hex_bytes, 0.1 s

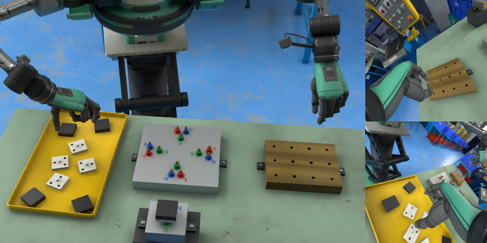R -286 889 963, 0 100 1, 91 0 40, 80, tips 15 -2 124, 24 91 126, 6 95 125, -10 40 66, -21 39 60. L 345 832 930, 1 100 1, -13 -1 99, 13, tips 15 -27 124, 15 -67 126, 7 -44 74, -10 -40 66, -21 -39 60. Base. Camera 997, 0 68 74, 100 0 0

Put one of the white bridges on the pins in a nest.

8077EF86B8008008005F78008328028007EA8008007CD800800800800800800800800800800800800800DD8800800800800800800800800800800800800800800800800800800
